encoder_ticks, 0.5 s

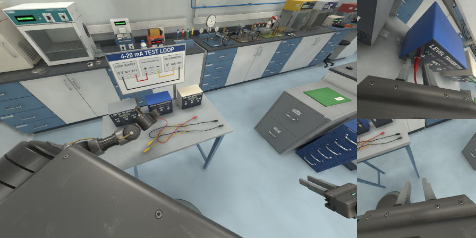R joints 45 89 -66 132 -29 -10 -100, 430 -362 167, 54 46 -71, 64 -76 0, 30. L joints 8 44 -31 113 19 -66 -94, 559 417 63, 76 30 -58, 62 -60 50, 30. Torso joints 816. Head 25 49. Camera 121 33 659, 59 27 -76, 42 -91 0
2557,3058,1300,3545,1722,1931,912,30,2140,2546,1691,3329,2266,1292,973,30,816,2330,2609

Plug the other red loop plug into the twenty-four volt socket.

2557,3058,1300,3544,1722,1931,912,30,2145,2578,1645,3414,2328,1242,924,30,816,2330,2609
